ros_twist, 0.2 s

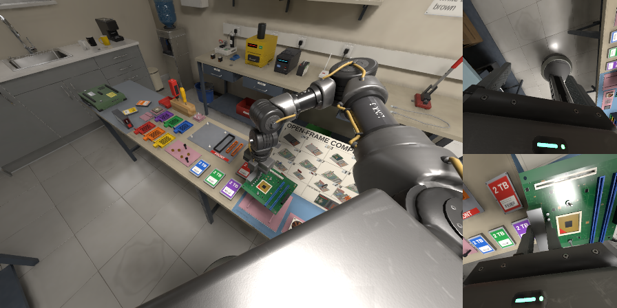R 411 -262 146, 0 0 -100, -91 -41 0, 23. L 477 415 438, 0 0 -100, 0 -100 0, 110. Base. Camera 121 -30 700, 59 -25 -77, -39 -92 0

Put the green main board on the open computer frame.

right_twist: {linear: {x: 0.000, y: 0.000, z: 0.000}, angular: {x: 0.00, y: 0.00, z: 0.00}}
right_gripper: {position: 0.000}
left_twist: {linear: {x: -0.002, y: -0.002, z: 0.001}, angular: {x: 0.00, y: 0.00, z: 0.00}}
left_gripper: {position: 0.110}
cmd_vel: {linear: {x: 0.072, y: 0.001}, angular: {z: 0.15}}
